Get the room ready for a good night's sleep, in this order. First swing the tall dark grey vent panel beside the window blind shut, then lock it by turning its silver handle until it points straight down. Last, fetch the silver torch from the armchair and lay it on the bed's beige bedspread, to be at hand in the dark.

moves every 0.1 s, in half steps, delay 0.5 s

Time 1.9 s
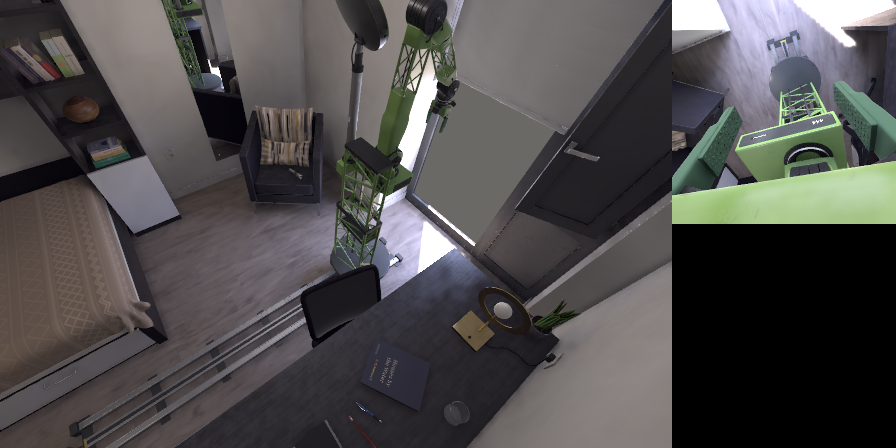C552 R659752635500600500554500416104e597599596

hold
B500500497
B500500489
B500500478
B500500467
B500500456
B500500447
B500500439
B500500432
B500500426
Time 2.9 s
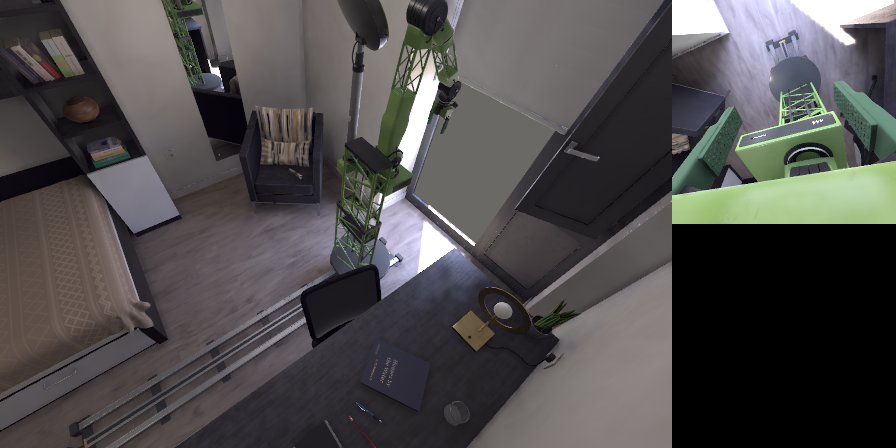C552 R662752630500600500549500413104e598599594

B500500422
B500500420
B500500420
B500500421
B500500423
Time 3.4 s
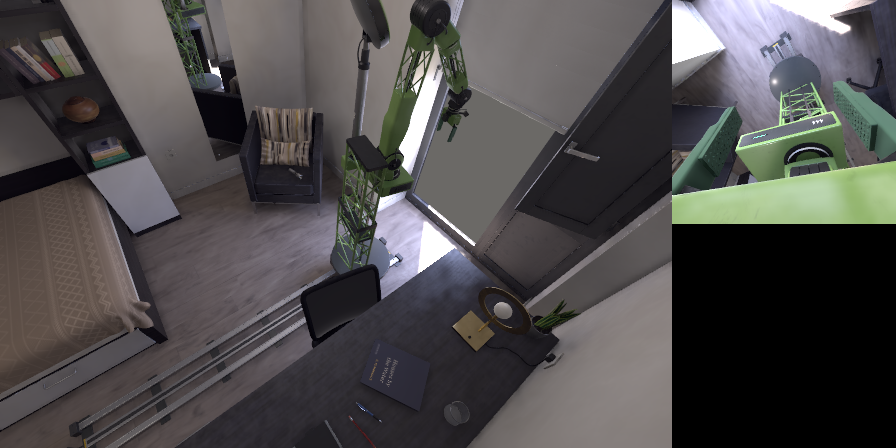C552 R671752609500600500527500404104e601599589

B500500427
B500500432
B500500439
B500500448
B500500457
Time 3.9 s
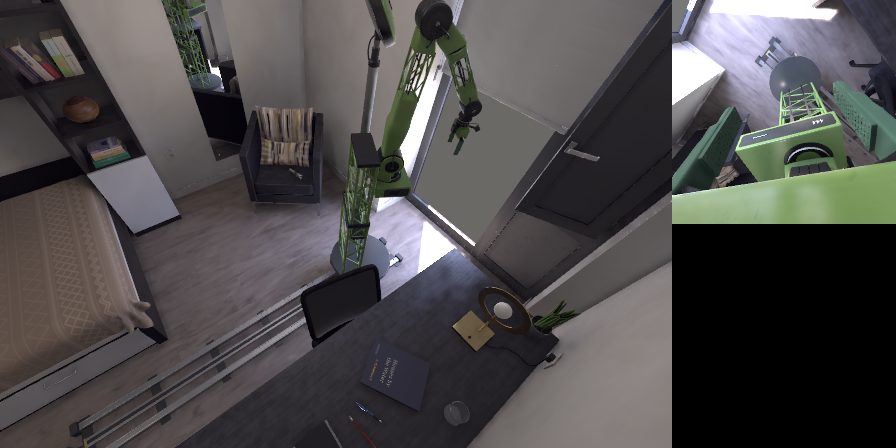C552 R675752580500600500498500400104e602599581

B500500467
B500500478
B500500490
hold
hold
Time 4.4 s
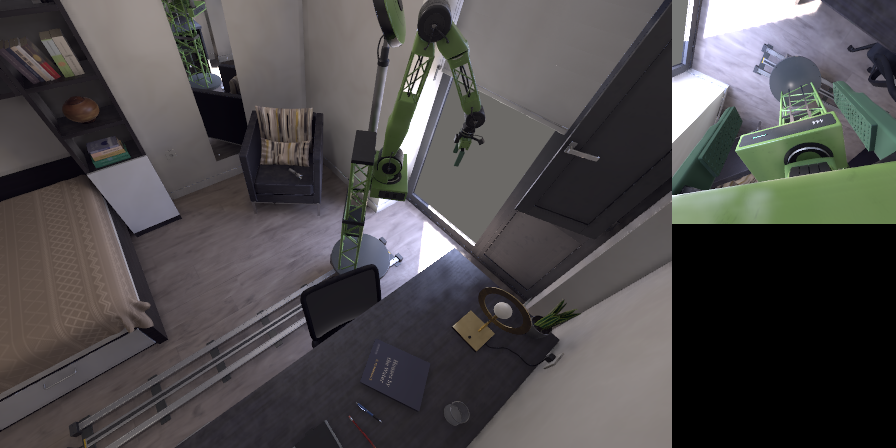C552 R673752559500600500477500403104e601599576

R520500496496492495500 B500500500
R543498490492482488500
R567496485487474481500
R580496482486468477500
R591496481483462474500
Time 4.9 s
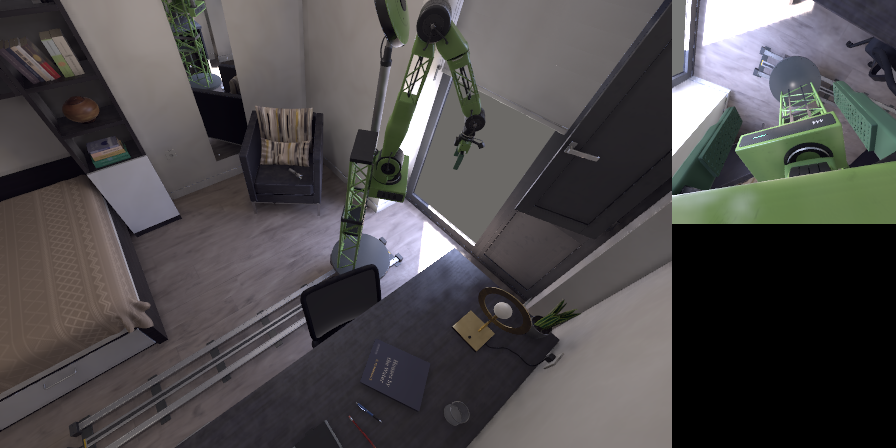C552 R672752555500600500473500404104e601599575

R600494478482460472500
R603492479482460472500
R605492479482462472500
R610494481482462472500
R611492481480460471500
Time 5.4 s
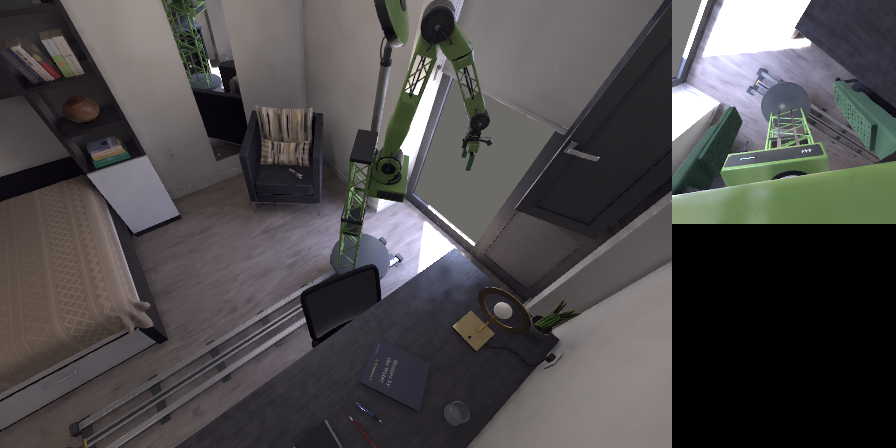C552 R689751551517598491497492400104e607600574

R611490481480460471500
R611488481482462472500
R613488480482462472500
R614488482484460470500
R614488482484460470500
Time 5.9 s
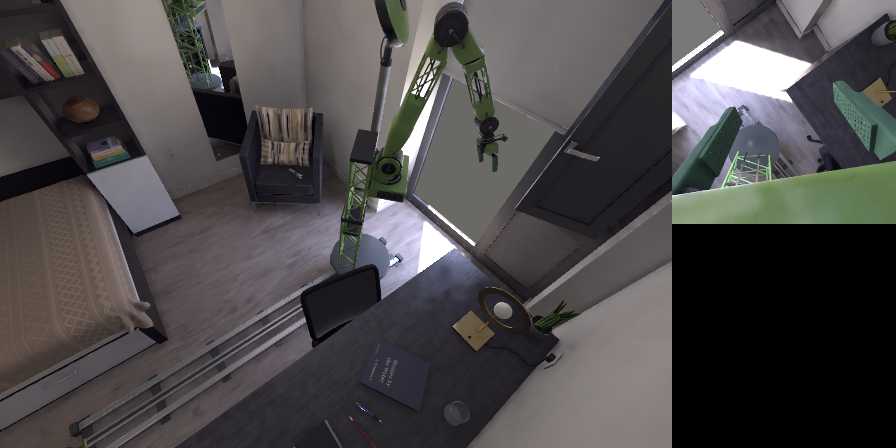C552 R717749546545588487528472408104e620602570

R612488482484462470500
R613488484483464468500
R611488485483462468500
R609488486485462467500
R609486486485464467500
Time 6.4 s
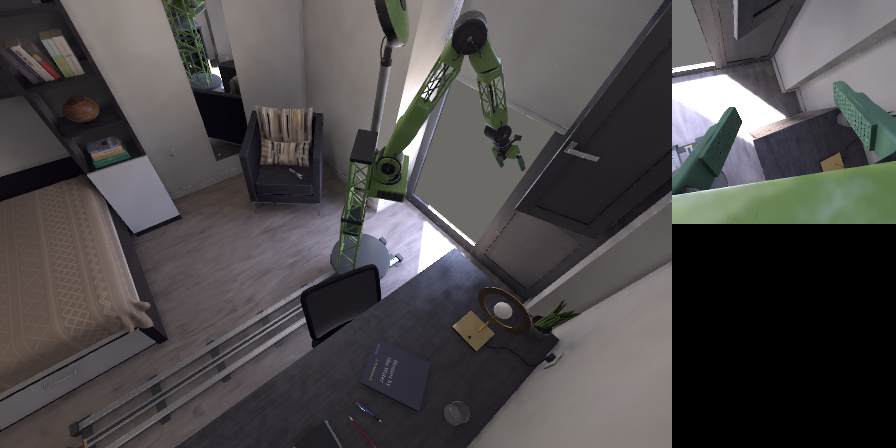C552 R747747541569573495548449428104e639606563

R607486486484464465500
R603488487486464464500
R599488487486466464500
R597488487486466463500
R596486490486466463500
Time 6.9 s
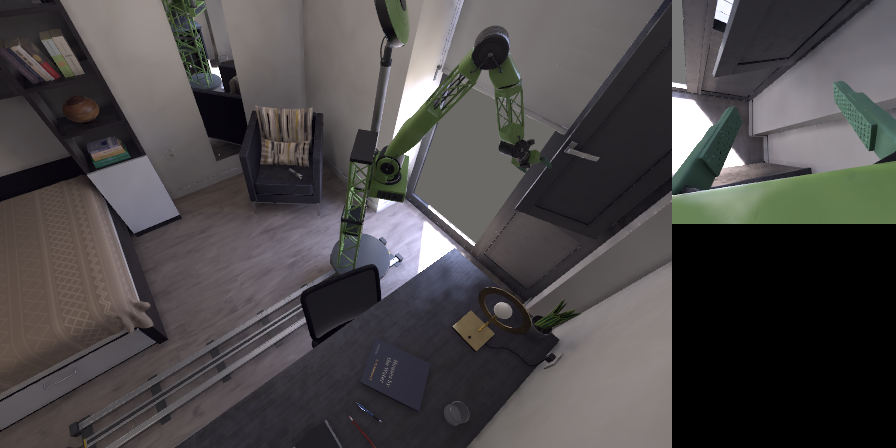C552 R776743537585551512550426455104e660616552

R592488487488468462500
R585488489488470462500
R577488492488470464500
R568490490489474468500
R556492492491478471500
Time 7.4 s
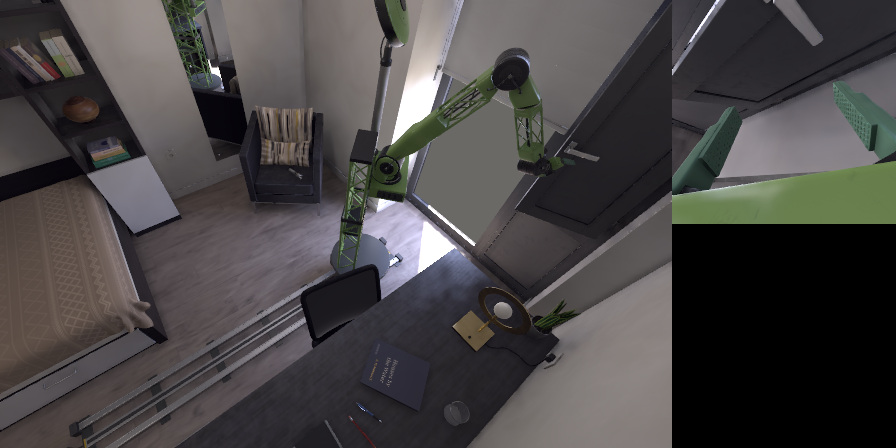C552 R803740534590526535534408481104e682630539

R542492495493484477500
R532494496494488483500
R518498498497494490500
R506500498501498496500
hold
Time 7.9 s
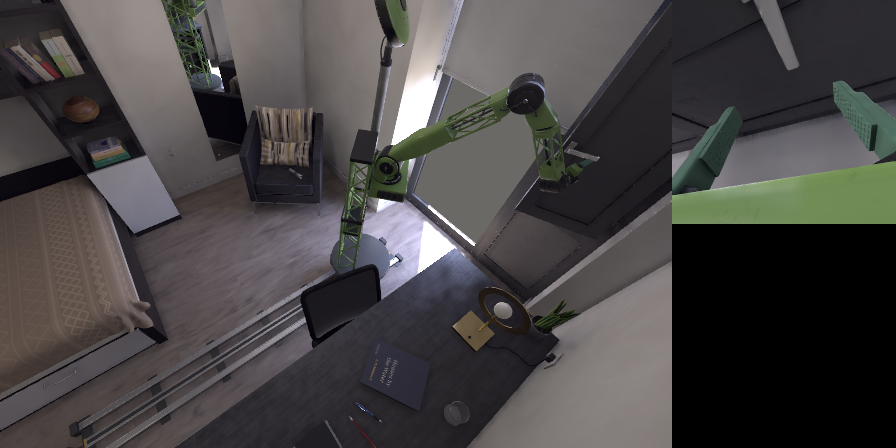C552 R822737532583505556508400497104e700647528

hold
hold
hold
R510498518500492500460
R521498537500484500460
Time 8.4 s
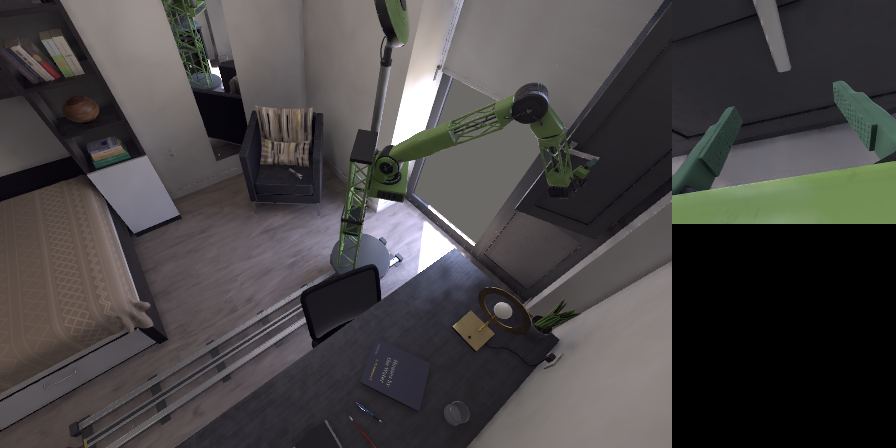C552 R826736531580500560500400500104e704652526

R529500551498476501460
R529498556500470500463
R526498559500464500500
R527500563500464500500
R527498565500470500500
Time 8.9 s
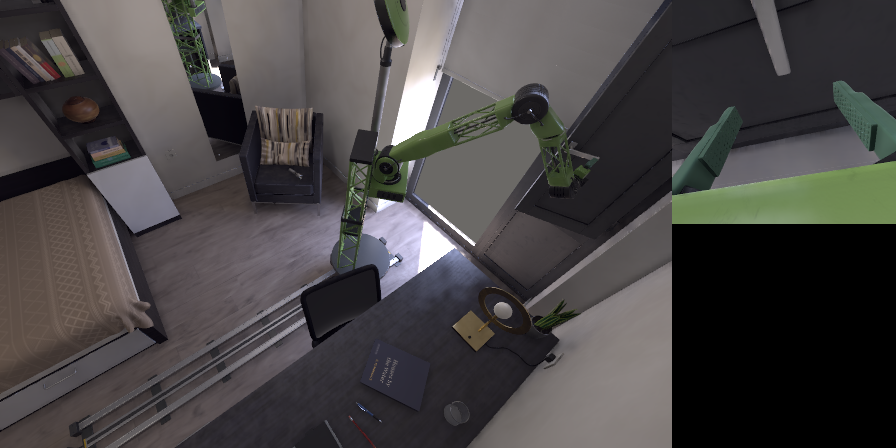C552 R828736533577500563500400500101e705653526

R529498564500476500500
R529500558500486500500
R529502550
R519498540
R514498529
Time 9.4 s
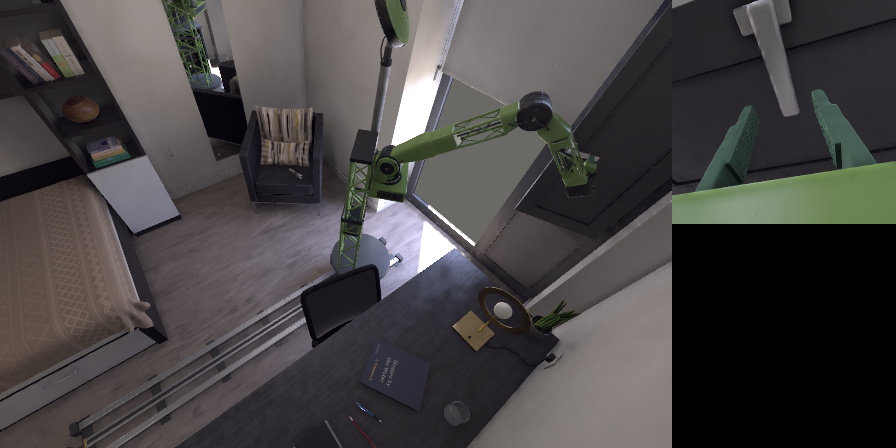C552 R835736549556500583500400500059e715662529

R508500512
R503500503
hold
hold
R500500500500500500460
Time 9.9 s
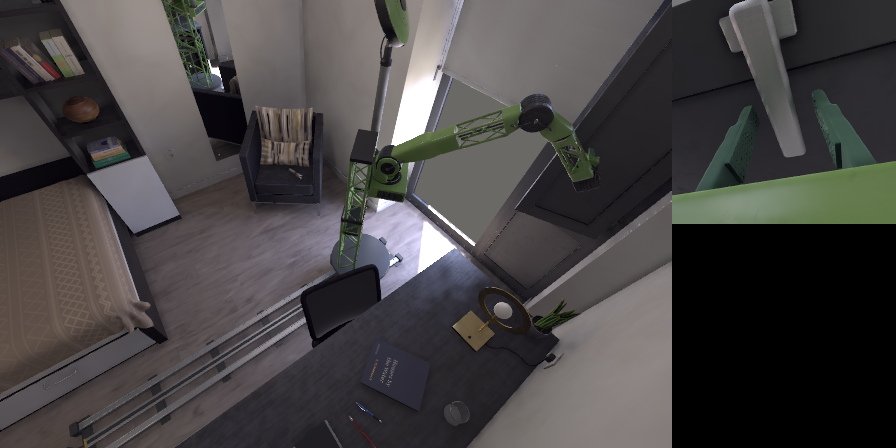C552 R842736563549500587500400500059e722668536

R500500500500500500460
R500500500500500500460
R500500500500500500460
R500500500500500500464
hold
R501498502
